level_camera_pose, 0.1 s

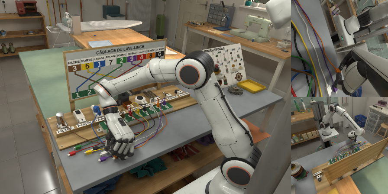R -86 706 663, -26 90 -34, 85 5 -52, 2, tips 25 49 155, 26 81 157, 9 63 91, -14 59 81, -31 59 74. Base. Camera 727, 3 51 86, 100 -6 0
R479677416474590466585505448002t500500500i500500500m500500500r500500500l500500500 B500500500

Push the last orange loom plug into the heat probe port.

R482676415486591460596503472000t500507497i501493496m500500499r500502499l500500499
